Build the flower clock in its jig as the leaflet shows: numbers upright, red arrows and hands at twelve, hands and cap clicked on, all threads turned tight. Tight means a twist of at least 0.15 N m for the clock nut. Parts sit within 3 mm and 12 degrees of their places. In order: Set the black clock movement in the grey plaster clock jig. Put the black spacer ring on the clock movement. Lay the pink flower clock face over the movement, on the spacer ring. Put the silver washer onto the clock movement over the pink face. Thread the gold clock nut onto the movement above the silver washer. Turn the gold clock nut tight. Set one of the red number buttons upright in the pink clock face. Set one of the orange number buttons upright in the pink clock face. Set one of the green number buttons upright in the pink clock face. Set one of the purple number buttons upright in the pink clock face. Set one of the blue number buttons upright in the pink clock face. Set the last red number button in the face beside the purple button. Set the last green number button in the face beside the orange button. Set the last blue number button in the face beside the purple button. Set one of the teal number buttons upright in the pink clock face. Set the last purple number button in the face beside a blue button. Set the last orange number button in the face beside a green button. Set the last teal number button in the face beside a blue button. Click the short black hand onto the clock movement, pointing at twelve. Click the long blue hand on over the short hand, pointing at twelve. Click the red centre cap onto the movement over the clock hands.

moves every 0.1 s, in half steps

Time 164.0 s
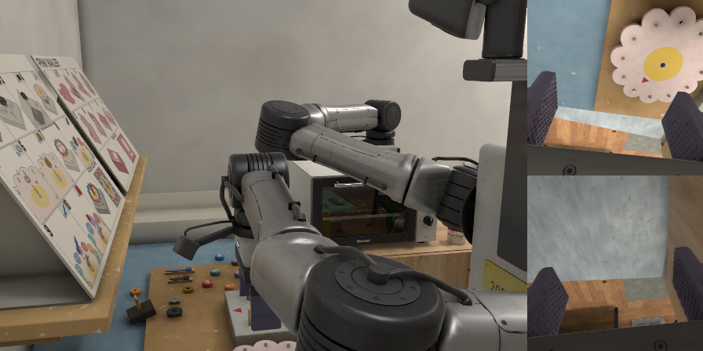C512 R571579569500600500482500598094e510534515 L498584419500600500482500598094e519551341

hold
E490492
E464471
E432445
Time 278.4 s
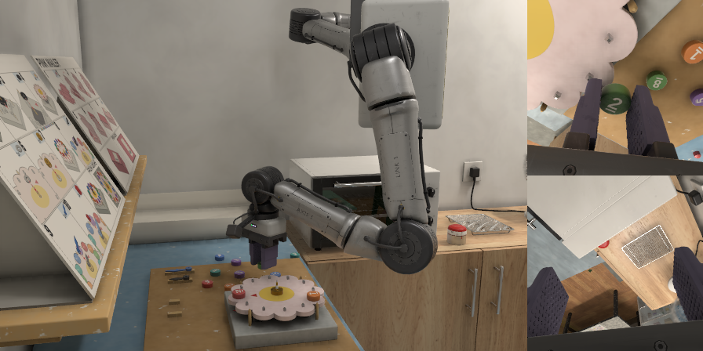C512 R613516725500600500527500596094e535472702 L498611526500600500437500577025e569587491

L462498440498540498500
L476500459500526500500
L489502481500512502500
L498500494500504500500
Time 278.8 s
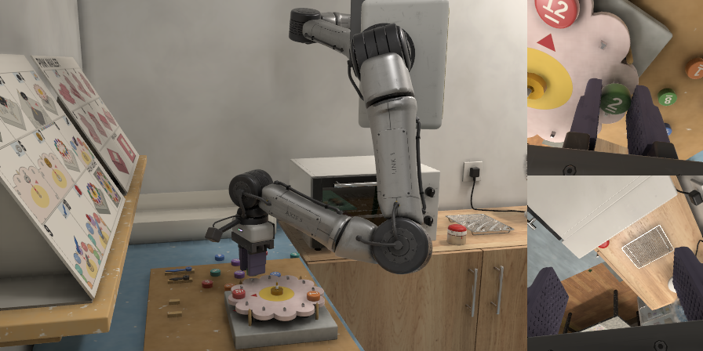C512 R613516725500600500527500596094e535472702 L494611518500600500450500587025e564584480

L500500500
hold
L500502500
L500510502
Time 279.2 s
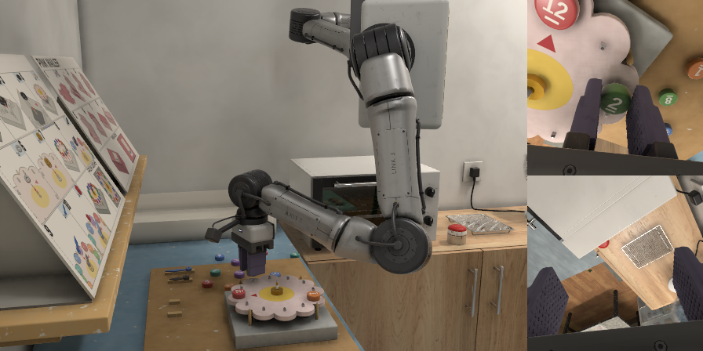C512 R613516725500600500527500596094e534472702 L494612518500600500451500587025e563584480

L500518502
L500522502
L500520500500500500511
hold
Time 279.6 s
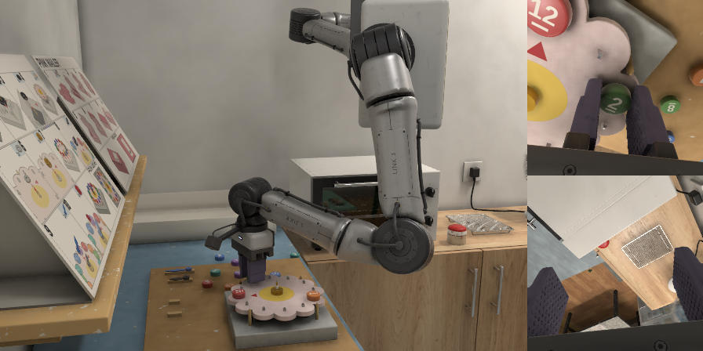C512 R613516725500600500527500596094e534472702 L494616518500600500451500587025e564584481

hold
hold
hold
hold
L499484512500498500500
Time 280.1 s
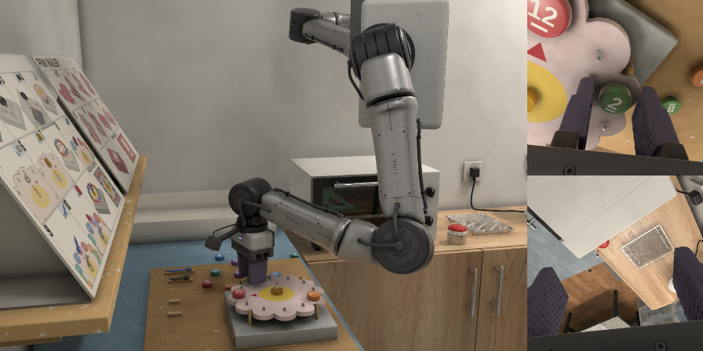C512 R613516725500600500527500596094e534472702 L494616518500600500451500587036e564584481

L494472532500496500500
L486482567500492502500
L481504595500488500500
L480526605500488500500
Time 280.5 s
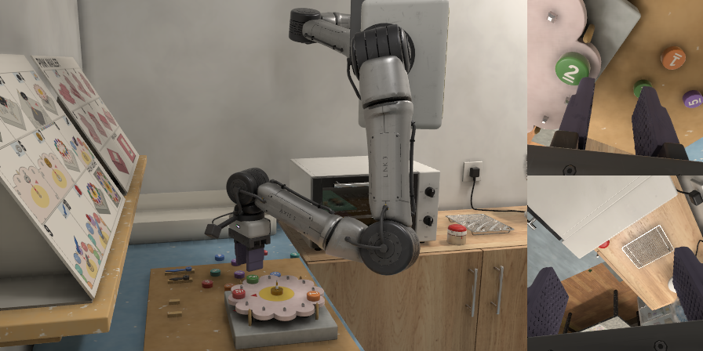C512 R613516725500600500527500596094e534472702 L491613531500600500446500584036e559588491

L480538605500488500500e470518578
L482542601500486500500
L482540597500488500500
L487532581502490500500
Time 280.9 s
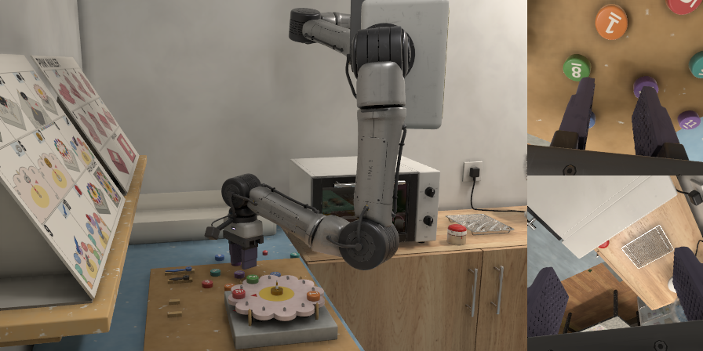C512 R613516725500600500527500596094e534472702 L487622554500600499438501578036e553591509

L491524557502492502500
L496512526
L498504506500500500500
hold
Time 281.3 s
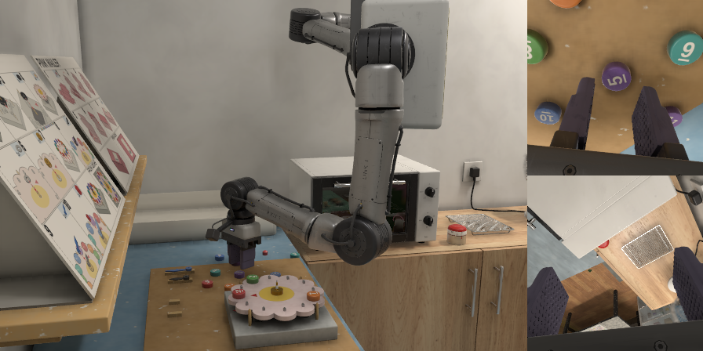C512 R613516725500600500527500596094e534472702 L486625561500600500435500576036e552591515

hold
L496522496
L491540490500500500480
L494532492
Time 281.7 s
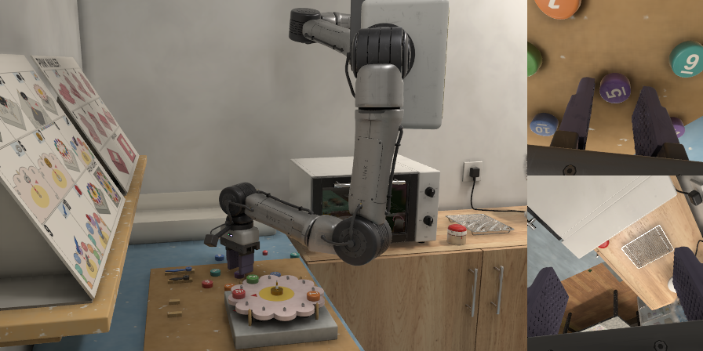C512 R613516725500600500527500596094e534472702 L485628561500600500435500576036e552591515

hold
L500502500
L500500500
hold
hold
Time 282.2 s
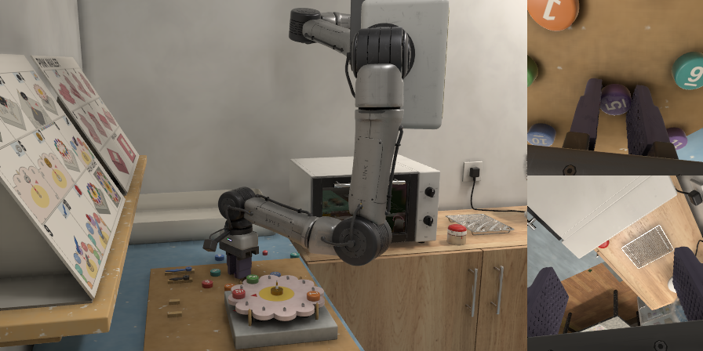C512 R613516725500600500527500596094e535472702 L484631560500600500435500576025e552591515

hold
hold
L506484494500512500500
L515468483500528500500
L526464466500552500500
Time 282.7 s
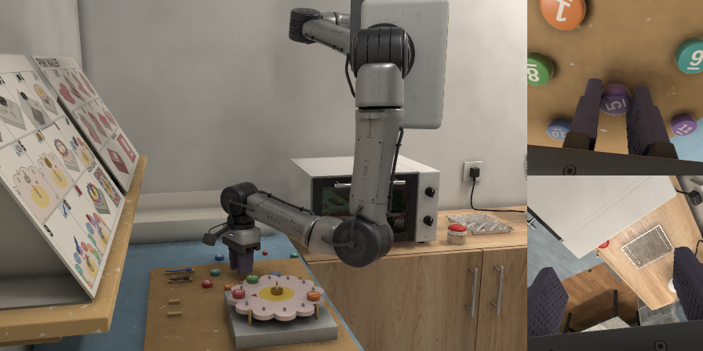C512 R613516725500600500527500596094e535472702 L486626558500600500447500585025e552591511

L537468454500574500500e492486404
L543470447500584500500
L543470445500588498500
L543468447500588498500
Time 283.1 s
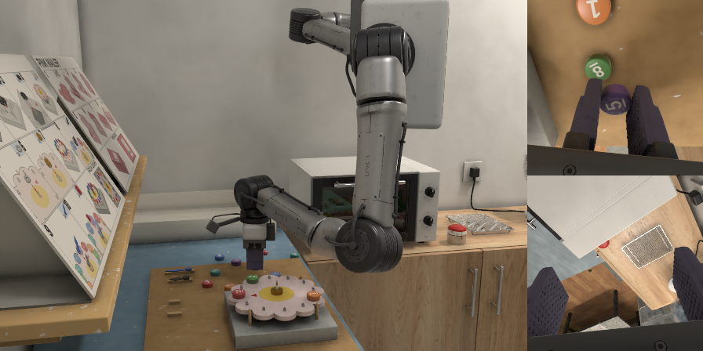C512 R613516725500600500527500596094e534472702 L496620547500600500509500600025e550587489

L543468449500586498500
L543470447500588498500
L543474447500588500500
L543478447500586500500
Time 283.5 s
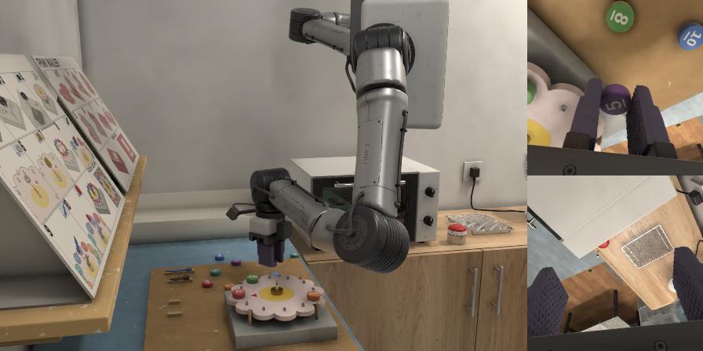C512 R613516725500600500527500596094e534472702 L505613535499600500568500573025e546576467

L543484449500586500500
L543492449500586500500
L543496447500586498500
L541498448500586498500
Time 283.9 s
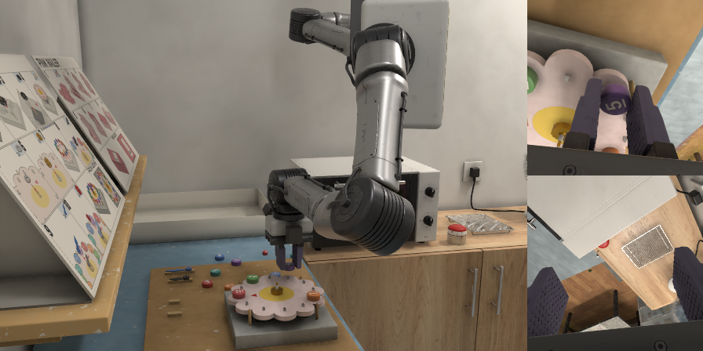C512 R613516725500600500527500596094e534472702 L514612525500600500597500524025e542560449

L539500452500582500500
L534500462500566500500
L524500473500546500500
L511500485500524500500
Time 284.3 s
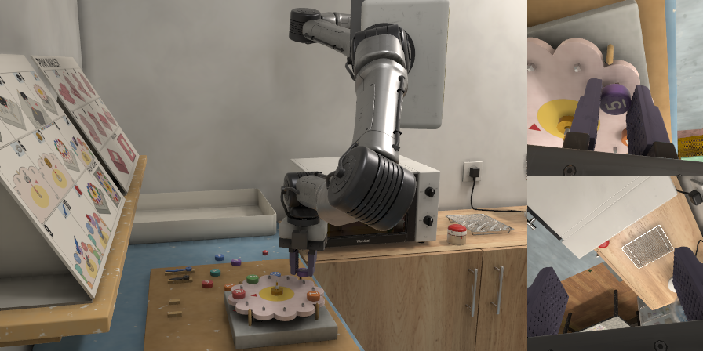C512 R613516725500600500527500596094e535472702 L521611516500600500596500473025e540546439

hold
hold
L500500502500500500500
L498502500
L500510500
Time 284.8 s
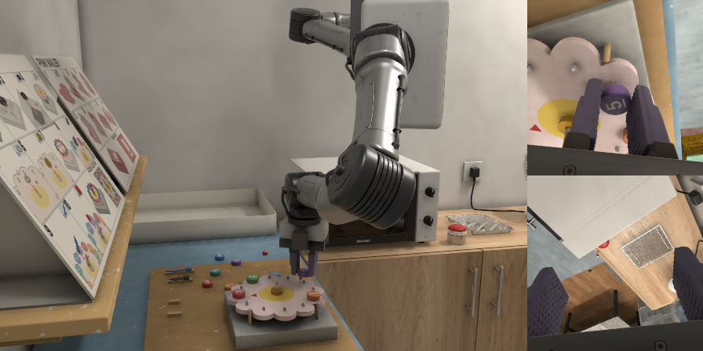C512 R613516725500600500527500596094e534472702 L521612516500600500596500471025e539545439

L500518500
L502520500
L500518500500500500511
L500512500
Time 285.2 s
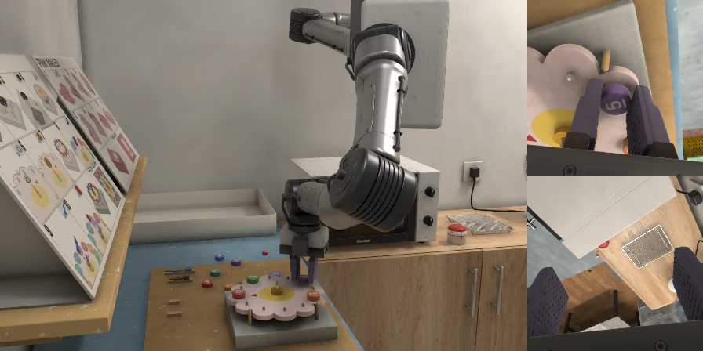C512 R613516725500600500527500596094e534472702 L521615516500600500596500471025e540547440

hold
L500500500
hold
hold
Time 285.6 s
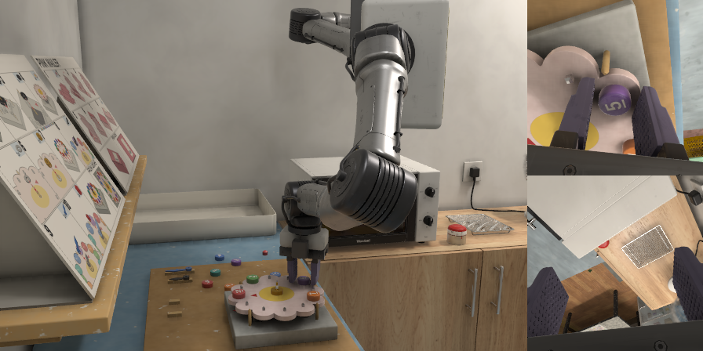C512 R613516725500600500527500596094e534472702 L521616516500600500596500471036e540547440

L495482512
L488470529500502500500
L476480562
L467500588500504500500
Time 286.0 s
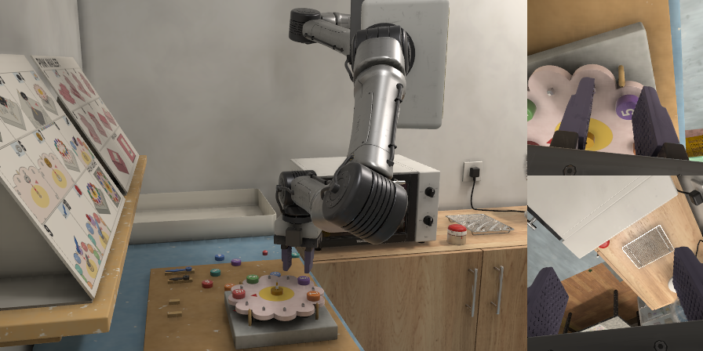C512 R613517724500600500527500596094e534472702 L517612525500600500595500470036e538553445

L464522600
L464538598500502500500
L465544594500504500500
L467544588
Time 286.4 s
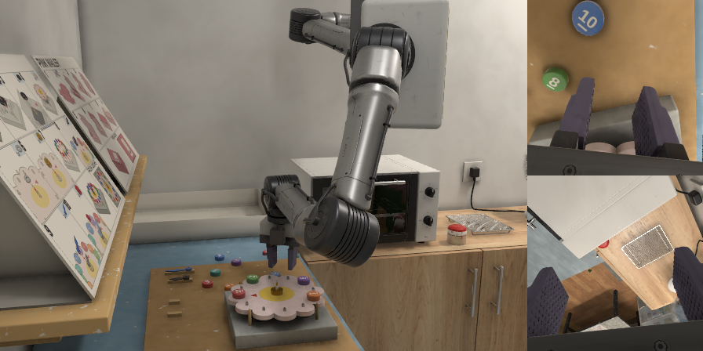C512 R613516725500600500527500596094e534472702 L510620547500600500594500467036e533572466

L472536574500502500500
L481526551500502500500
L489512525
L496504506
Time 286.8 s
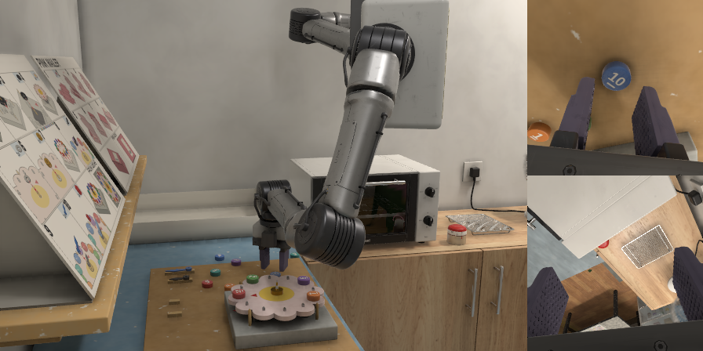C512 R613516725500600500527500596094e534472702 L506625556500600500594500466036e530578478

hold
hold
L502520508
L505540514500500500480
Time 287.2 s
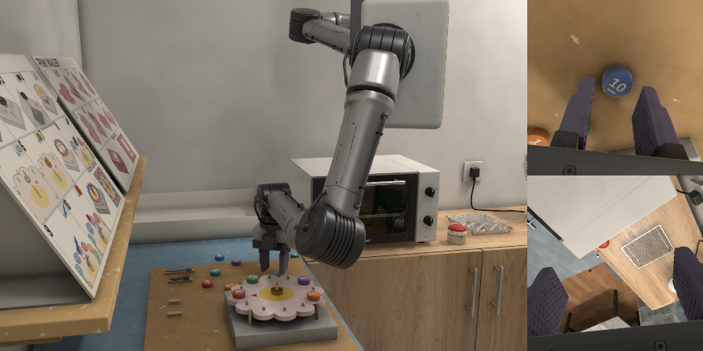C512 R613516725500600500527500596094e534472702 L506628557500600500594500466036e530578479

L505532512
hold
L498502498
hold
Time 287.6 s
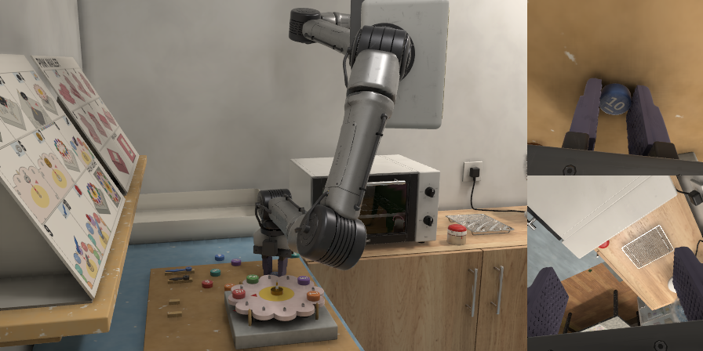C512 R613516725500600500527500596094e534472702 L506631558500600500594500466025e531579480

hold
hold
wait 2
L499482488500488500500
L498462474500472500500
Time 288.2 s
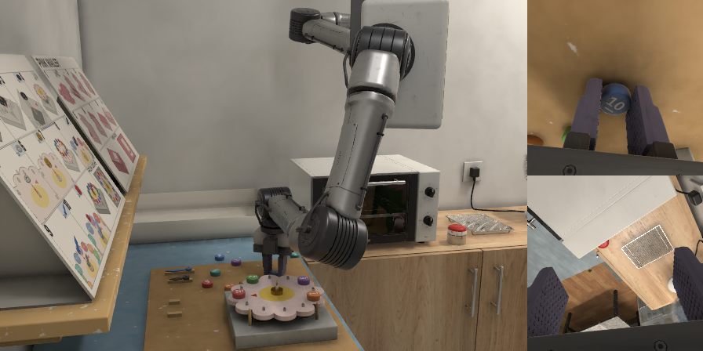C512 R613516725500600500527500596094e534472702 L506628556500600500596500473025e531579479

L495450448500448500500
L494446426500426500500e547486449
L493444414500414500500e557484445
L493446412500410500500e557480449
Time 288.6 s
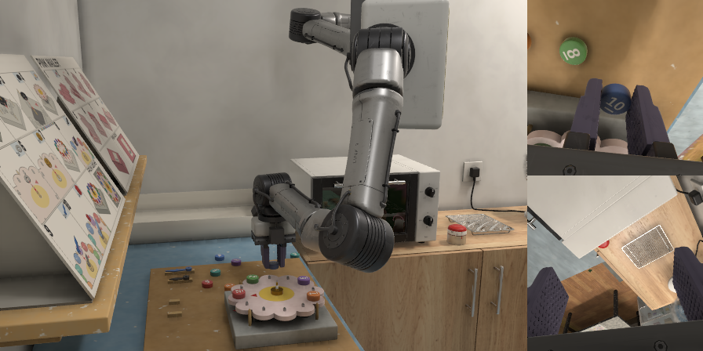C512 R613516725500600500527500596094e535472702 L505616540500600501596500528025e540576469

L491456412500408500500
L491468412498408500500
L493474412498410500500
L493476412500410500500
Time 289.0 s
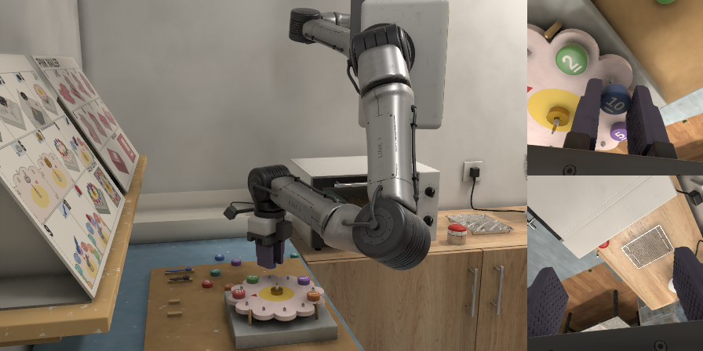C512 R613516725500600500527500596094e535472702 L503609521500600500556500583025e553571459

L491480412500408500500e569490486
L491484412500408500500e570496500
L493492416500410500500e567502510
L491502414498410500500e561508520
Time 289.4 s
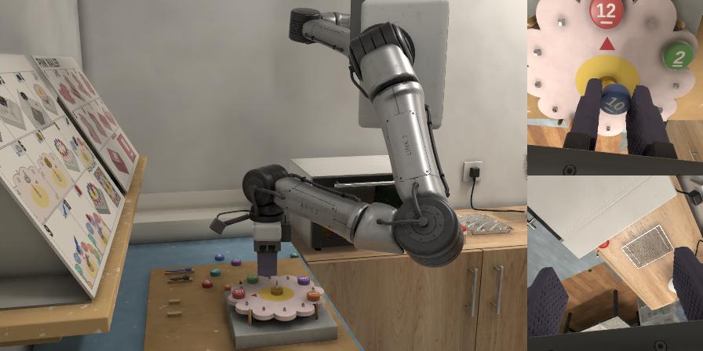C512 R613516725500600500527500596094e535472702 L501606505500600501499499600025e568569458

L491516416498412500500
L491526420500416500500
L494526438500434500500
L496520458498456500500
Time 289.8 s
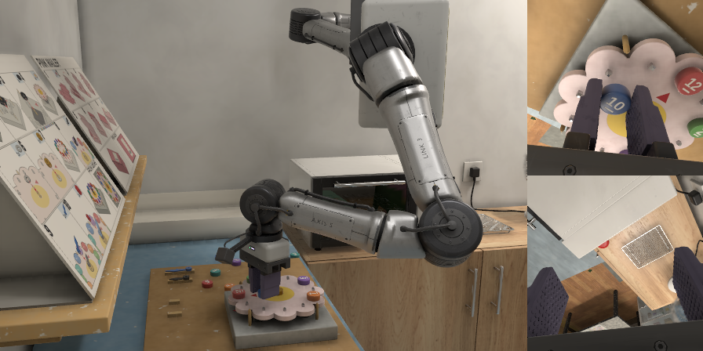C512 R613516725500600500527500596094e535472702 L500610487500600500439500580025e578573464

L497512480498478500500
L498506494500492500500
hold
hold
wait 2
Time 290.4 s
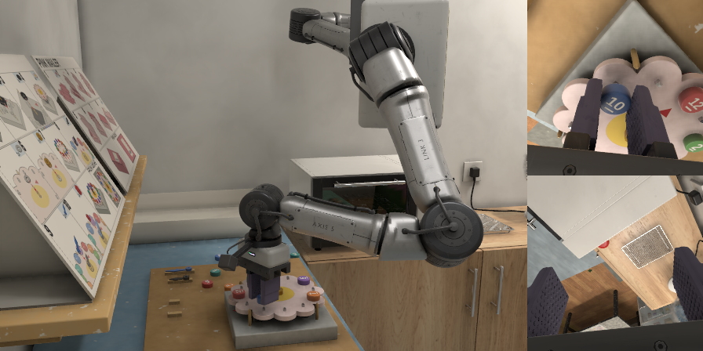C512 R613516725500600500527500596094e535472702 L500612485500600500434500575025e579574466

L500508502
L498518502
L498520500
L500518500500500500511
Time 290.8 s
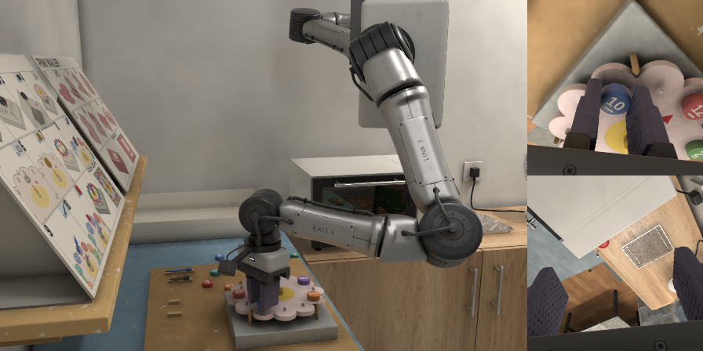C512 R613516725500600500527500596094e534472702 L499615485500600500434500575025e579574467

hold
L500504500
hold
hold
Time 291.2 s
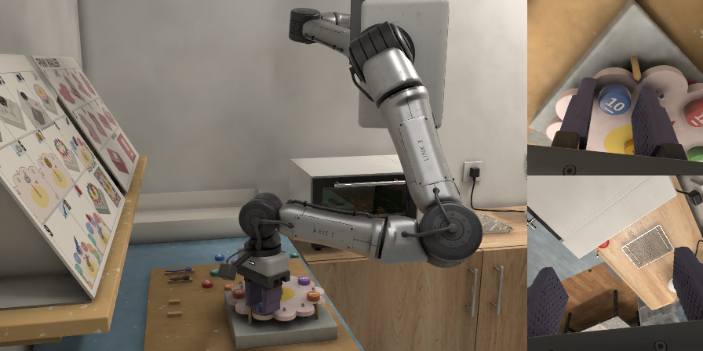C512 R613516725500600500527500596094e534472702 L499616485500600500434500575036e579574467

hold
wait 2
L496484508500502500500
L489470521
L475476548500506500500
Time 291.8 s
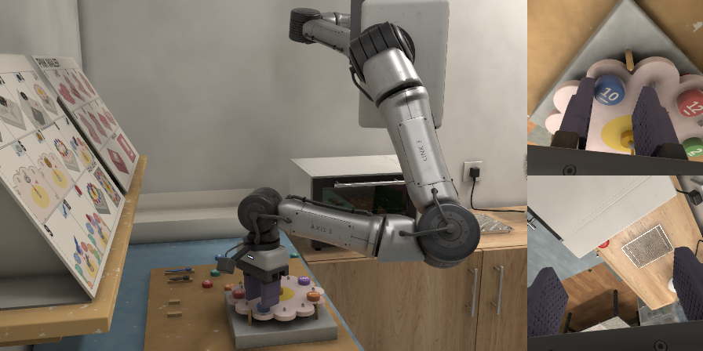C512 R613516725500600500527500596094e534472702 L498613487500600500435500576036e577575467

L460492574500510500500
L455500589500512500500
L453500589500510500500
L453500587500510500500
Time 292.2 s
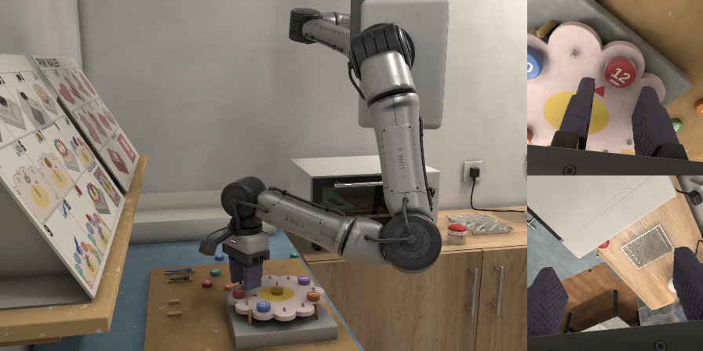C512 R613516725500600500527500596094e534472702 L489612505500600500441500581036e563581474

L455502589500512500500
L455508589500512500500
L455518587502510500500
L457528583502510500500
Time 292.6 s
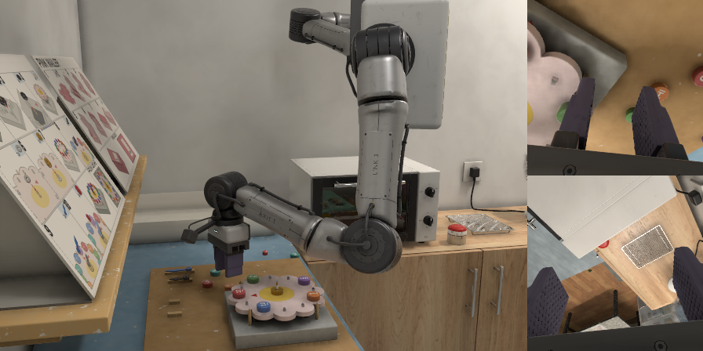C512 R613516725500600500527500596094e534472702 L479614524500600500448501585036e549586486

L459536583500510500500
L459540581500510500500
L460538576502510502500
L469530560502508502500
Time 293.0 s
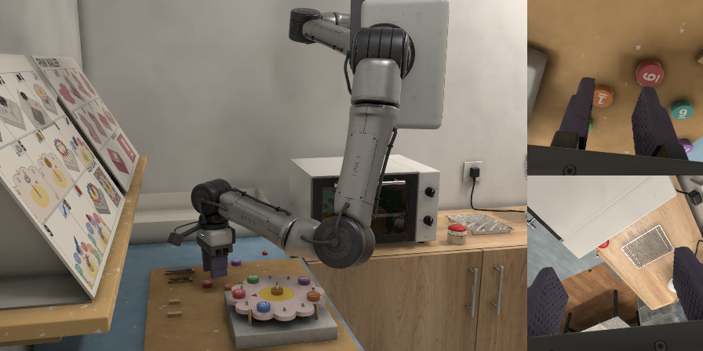C512 R613516725500600500527500596094e534472702 L470622541500600500455500589036e539588499

L478522541500506500500
L489510521
L496502506
hold
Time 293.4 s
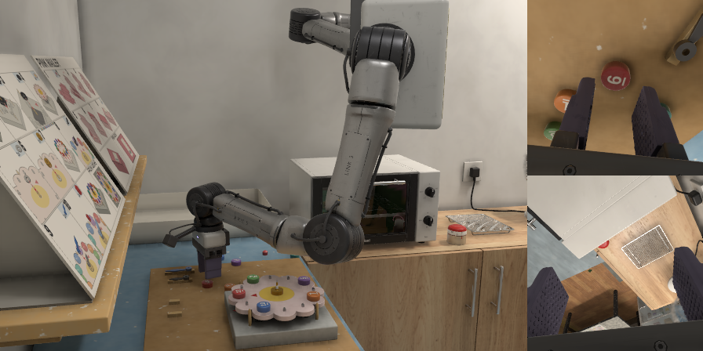C512 R613516725500600500527500596094e534472702 L467625547500600500457500590036e535588503

L500500498
L498504498
L494522496
L490538495500500500480
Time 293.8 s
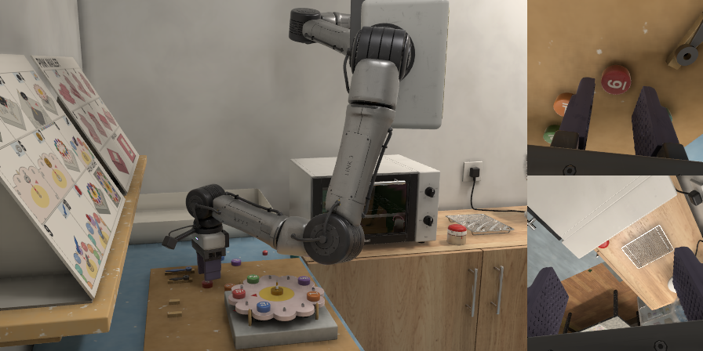C512 R613516725500600500527500596094e534472702 L467627547500600500457500590036e535588503

L492530496
L498512498
hold
hold
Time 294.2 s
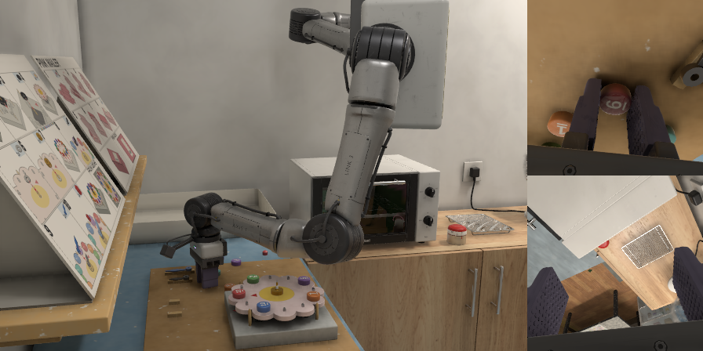C512 R613516725500600500527500596094e535472702 L466631546500600500457500590026e535588503

hold
hold
hold
L508480494500508500500
L521460487500518500500
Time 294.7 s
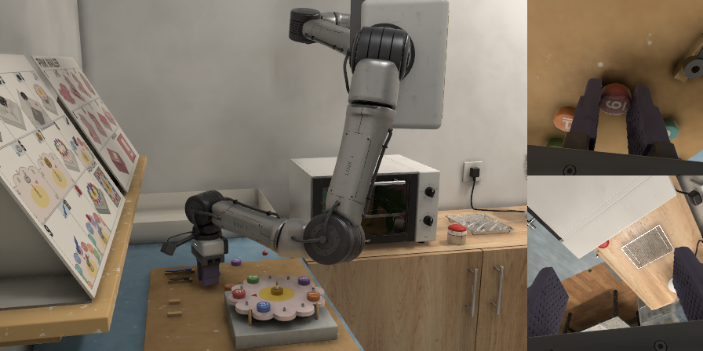C512 R613516725500600500527500596094e535472702 L467628545500600500461500592025e535588502

L544450471500538500500
L566450456500556500500
L577450447500564500500
L579452447500568498500
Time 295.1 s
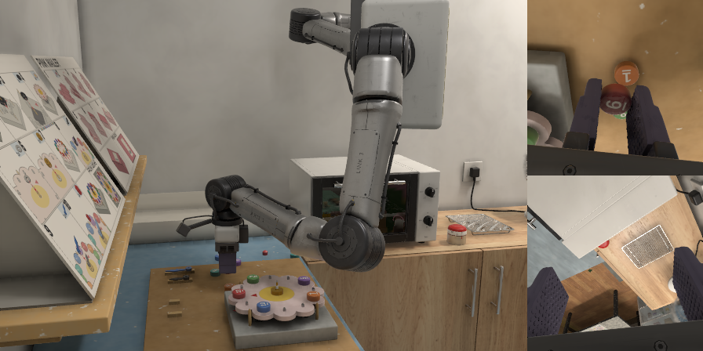C512 R613516725500600500527500596094e535472702 L481617536499600500501500600025e541585486

L581456447500570498500
L583462445500572498500
L587478443500574498500
L589492441500576498500
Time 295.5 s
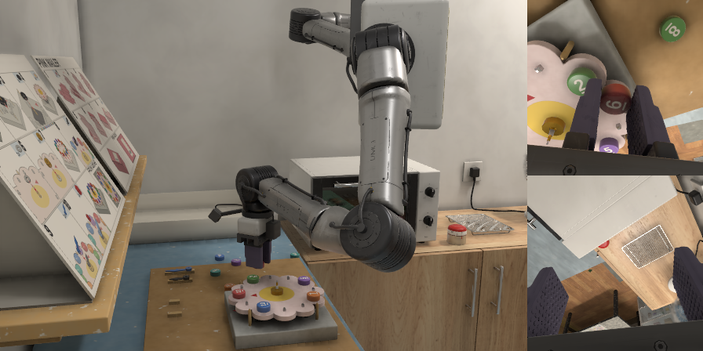C512 R613516725500600500527500596094e535472702 L499610524500600500553500585025e548574463

L591498441500578500500
L589500443500576500500
L585500443500574498500
L579502447500568498500
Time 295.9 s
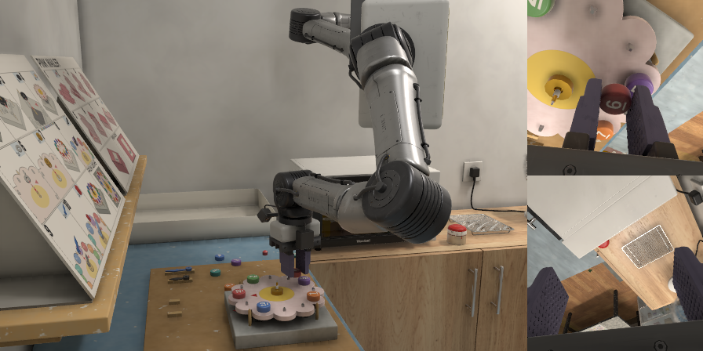C512 R613516725500600500527500596094e535472702 L516610513500600500588500548025e553552441

L558504461500550500500
L537508478500532500500
L518508491500516500500
hold
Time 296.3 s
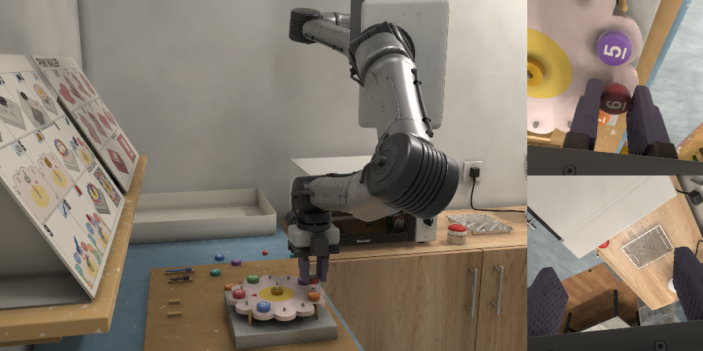C512 R613516725500600500527500596094e535472702 L525611507500600500598501522025e553540434

hold
hold
L500508500
L500518498500502498500
L500522498
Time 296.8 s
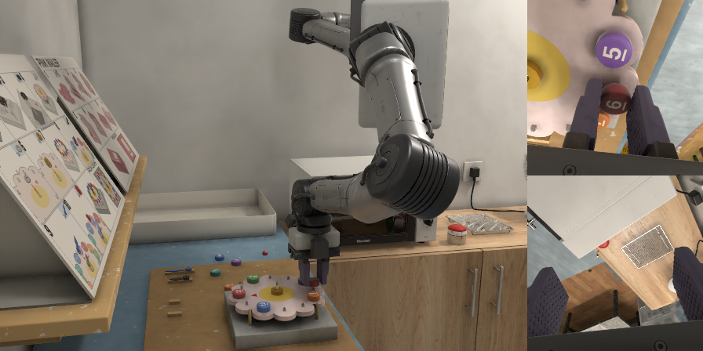C512 R613516725500600500527500596094e534472702 L525613507500600500598500521025e553541435

L500518500500500500510
L500510500
hold
hold
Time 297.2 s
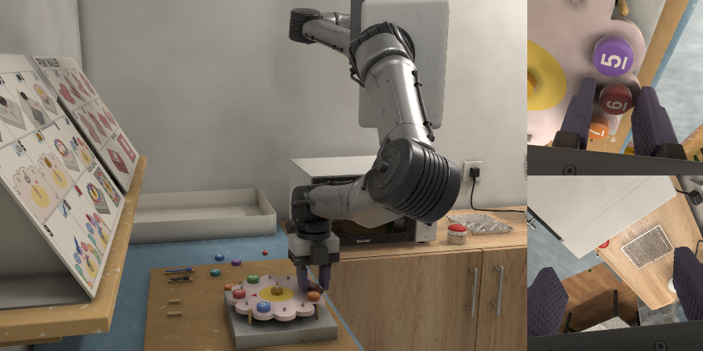C512 R613516725500600500527500596094e534472702 L525616507500600500598500521035e554543435

L500500500
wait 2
L492484508500502500500
L483470519500506500500
L460476542500514500500
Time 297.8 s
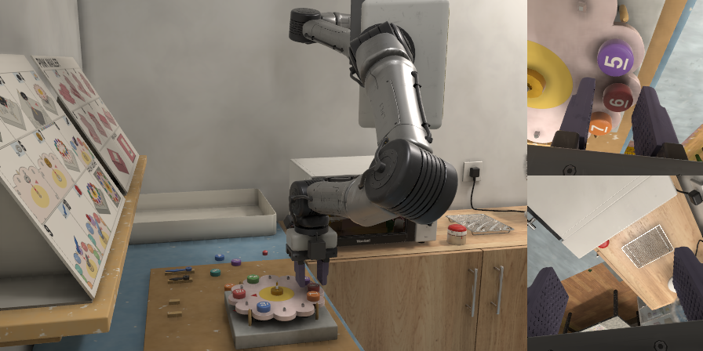C512 R613516725500600500527500596094e534472702 L524613509500600500598500519035e552543436

L442492563500520500500
L430502576500524500500
L428504578500524500500
L430506574500524500500
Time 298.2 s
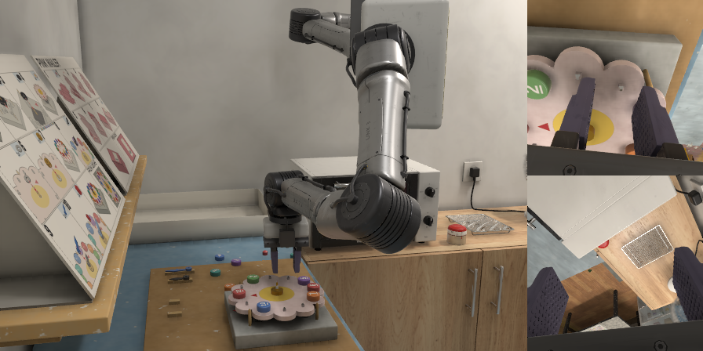C512 R613516725500600500527500596094e534472702 L510612524500600500600500503035e543560449

L432514574500524500500
L438534568500520500500
L447552557500516500500
L464552538500512502500
